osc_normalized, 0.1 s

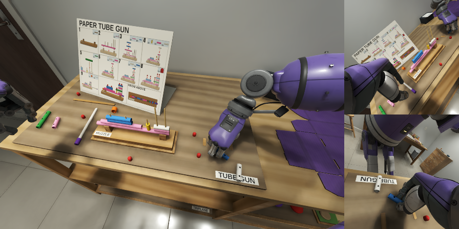R 330 -217 24, 0 0 -100, -49 87 0, 8, tips 14 35 125, 23 58 125, 6 58 125, -10 43 56. L 440 256 192, 0 1 -100, -71 71 0, 11, tips 15 -28 125, 15 -66 126, 7 -43 74, -10 -40 66. Base. Head -15 49. Camera 179 -20 429, 63 -17 -75, -26 -97 0

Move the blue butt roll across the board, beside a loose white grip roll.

[0.000, 0.000, 0.000, 0.000, 0.000, 0.000, 0.86, -0.003, -0.026, 0.006, 0.003, 0.016, 0.003, 0.000, 0.016, 0.006, 0.000, 0.000, 0.000, 0.000, 0.000, 0.000, 0.000, 0.000, 0.000, 0.76, 0.000, 0.000, 0.000, 0.000, 0.000, 0.000, 0.000, 0.000, 0.000, 0.000, 0.000, 0.000, 0.000, 0.000, 0.000, 0.000, 0.000]
